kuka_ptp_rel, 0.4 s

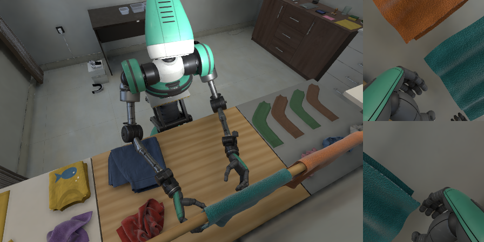R joints 50 19 -24 72 20 -15 101, 778 -144 1030, 64 77 0, 77 -64 0, 40, tips 15 19 124, 21 74 125, 4 75 125, -13 75 121, -28 77 109. L joints 41 11 -26 84 11 -15 101, 711 26 1020, 51 -86 4, -86 -51 -5, 40, tips 15 -19 124, 21 -74 125, 4 -75 126, -13 -75 122, -28 -77 109. Torso joints 228. Base. Camera 831 -265 1738, -55 25 -80, 40 92 1

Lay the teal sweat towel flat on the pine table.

R: PTP_REL {A1 0.06, A2 0.03, A3 0.03, A4 0.13, A5 0.01, A6 -0.13, A7 0.01}
R: GRIP(40.2)
L: PTP_REL {A1 -0.31, A2 -1.07, A3 1.55, A4 -0.45, A5 -13.41, A6 -4.24, A7 12.12}
L: GRIP(40.3)
